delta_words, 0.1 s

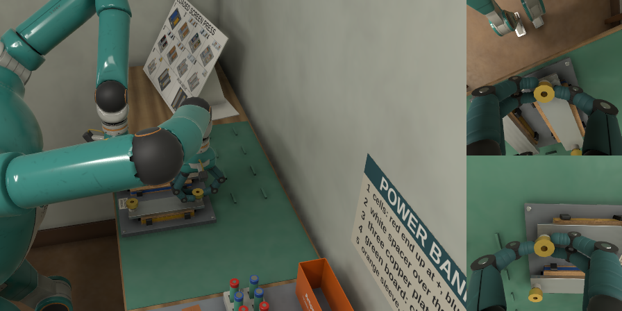R -74 823 989, 0 100 1, -95 0 -31, 18, tips 0 -20 129, 12 17 130, -12 15 131. L -269 824 1059, -1 100 0, 22 0 98, 19, tips 0 20 129, 12 -16 131, -12 -16 131. Base. Camera 1690, 1 58 82, 100 -1 0

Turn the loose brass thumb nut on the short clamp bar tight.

R right 0 cw 29 close 15t500504498i500496498m500496499 L right 0 close 15t500496499i500502499m500504498 B500500500
